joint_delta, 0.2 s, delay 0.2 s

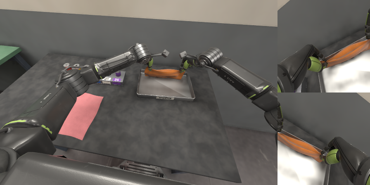R joints 71 36 -71 82 -130 56 -132, 650 -156 96, 11 17 -98, 99 6 12, 0, tips 16 38 124, 17 53 125, 7 45 64, -10 43 57, -22 41 52. L joints 70 18 -70 80 34 -70 66, 639 31 95, 12 -16 -98, -99 -7 -11, 0, tips 15 -38 124, 17 -53 125, 6 -45 64, -10 -43 57, -22 -41 52. Torso joints 428. Base. Head 10 52. Camera 99 11 540, 60 10 -79, 17 -99 0

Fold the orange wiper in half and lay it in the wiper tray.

R433558488614426490583500t500507498i501494498m500500499r499500499l500500500 L443536468608439479581500t501494498i501505498m500500500r500500500l500500500 T499 B500500500
